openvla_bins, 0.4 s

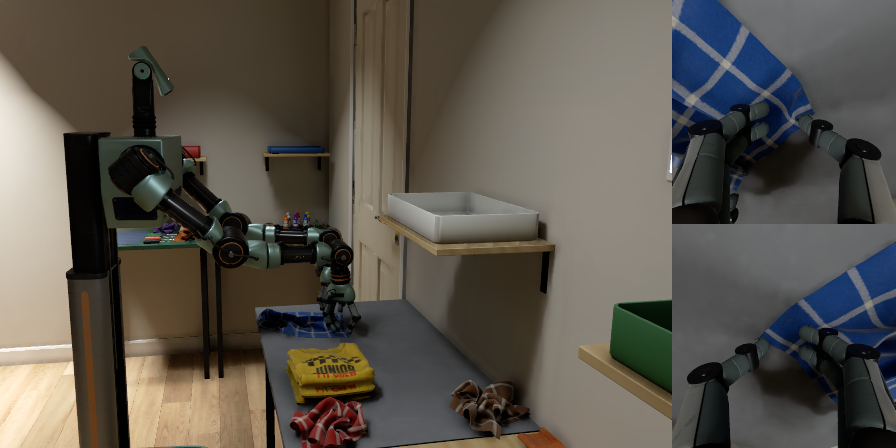R 20 312 1790, 4 97 26, -85 -10 52, 30, tips 0 -24 145, 12 23 147, -12 23 147. L -5 280 1957, 5 99 11, 78 -11 62, 30, tips 0 24 145, 12 -23 147, -12 -23 147. Base. Camera 1413, 1 -98 -18

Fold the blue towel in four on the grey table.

127 133 129 127 128 127 60 128 128 128 128 128 128 128 128 128 127 134 129 128 126 128 59 128 128 128 128 128 128 128 128 128 128 128 128
